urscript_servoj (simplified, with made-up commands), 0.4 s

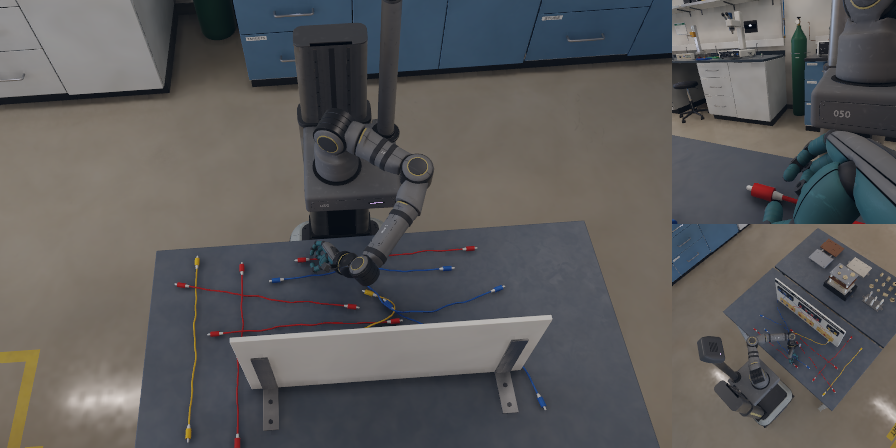R joints -63 94 -79 100 39 91 164, 362 -90 35, 0 -74 -68, -100 0 0, 14, tips 14 21 90, 14 58 91, 5 37 63. Torso joints 574. Base. Camera 1232 -1 1574, -54 -1 -84, 4 100 -3
servoj([-1.1023, 1.6367, -1.3756, 1.7495, 0.6854, 1.5875, 2.8569])
rq_move(212)
set_thumb([0.014, 0.021, 0.090])
set_index([0.014, 0.058, 0.091])
set_middle([0.005, 0.037, 0.063])
set_torso([0.574])
set_base([0.000, 0.000, 0.0000])

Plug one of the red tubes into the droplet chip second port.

servoj([-1.1141, 1.6476, -1.3486, 1.8175, 0.7135, 1.5135, 2.8303])
set_base([0.000, 0.000, 0.0001])
